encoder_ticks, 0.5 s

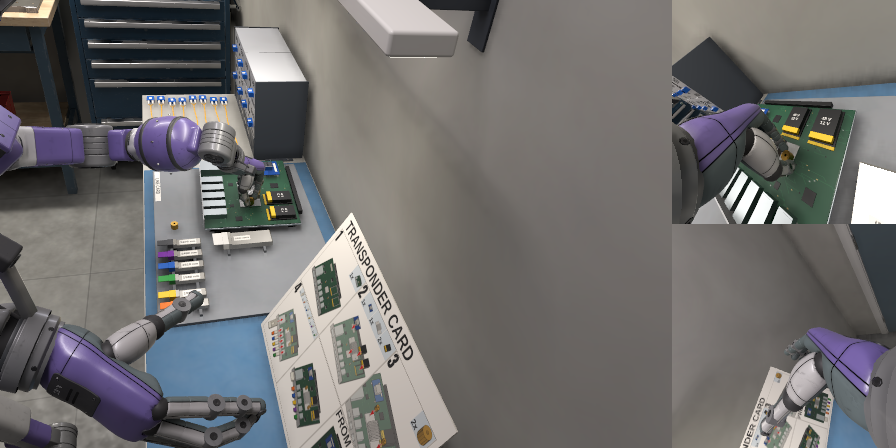R joints 38 75 41 139 -114 95 -42, 421 -356 414, 86 43 -27, 35 -89 -30, 96, tips 15 -12 123, 21 106 124, 4 106 125, -13 107 122. L joints 68 50 -37 98 27 -96 72, 561 370 54, 0 0 -100, -67 -75 0, 6, tips 15 -32 124, 16 -62 125, 6 -43 73, -10 -40 65. Torso joints 438. Base. Camera 397 -669 815, 28 74 -61, 96 -26 11
2486,2902,2514,3627,747,3130,1567,96,15,-12,123,21,106,124,4,106,125,-13,107,122,2823,2621,1631,3165,2352,957,2862,6,15,-32,124,16,-62,125,6,-43,73,-10,-40,65,438,0,0,2048

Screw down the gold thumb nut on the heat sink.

2486,2902,2514,3626,747,3130,1567,96,15,-12,123,21,106,124,4,106,125,-13,107,122,2822,2623,1630,3165,2355,963,2856,0,15,-38,122,16,-56,123,6,-43,74,-10,-40,66,438,0,0,2048
